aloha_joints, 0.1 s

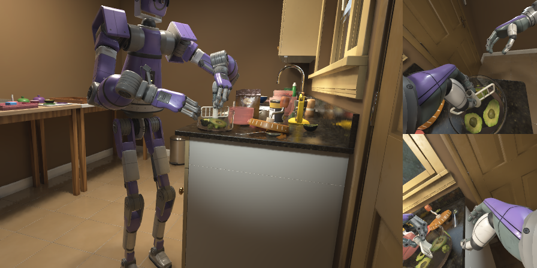R joints 36 17 -2 83 77 -71 9, 518 -98 1003, -18 86 -47, 98 20 0, 48, tips 15 15 124, 21 79 126, 4 78 125, -12 79 121. L joints 57 44 -51 119 47 -74 45, 445 89 1010, -8 -16 -98, -95 31 3, 13, tips 15 -31 124, 24 -58 126, 6 -59 125, -10 -43 56. Torso joints 518. Base. Camera 1251 -651 1099, -76 63 -19, 63 78 4
[0.988, 0.771, -0.894, 2.069, 0.815, -1.293, 0.782, 0.13, 0.015, -0.031, 0.124, 0.024, -0.058, 0.126, 0.006, -0.059, 0.125, -0.010, -0.043, 0.056, 0.628, 0.305, -0.041, 1.446, 1.338, -1.239, 0.162, 0.50, 0.015, 0.015, 0.124, 0.021, 0.079, 0.126, 0.004, 0.078, 0.125, -0.012, 0.079, 0.121, 0.518, 0.000, 0.000, 0.000]

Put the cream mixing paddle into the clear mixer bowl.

[0.979, 0.770, -0.902, 2.060, 0.806, -1.288, 0.780, 0.00, 0.016, -0.044, 0.121, 0.023, -0.053, 0.123, 0.006, -0.054, 0.123, -0.010, -0.043, 0.056, 0.634, 0.306, -0.041, 1.446, 1.337, -1.240, 0.165, 0.50, 0.015, 0.016, 0.124, 0.021, 0.078, 0.126, 0.004, 0.078, 0.125, -0.012, 0.079, 0.121, 0.517, 0.000, 0.000, 0.000]
